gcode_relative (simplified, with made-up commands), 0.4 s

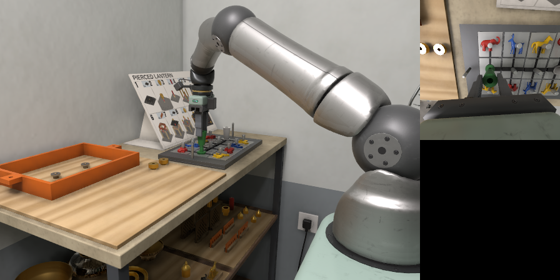R 590 -387 91, 0 1 -100, 14 -99 -1, 32. Base. Camera 52 559 328, 46 -86 -24, -88 -47 1

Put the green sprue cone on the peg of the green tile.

G91 G1 X-0.3 Y0.0 Z-21.0 A0.0 B0.0 C0.0 S22.4
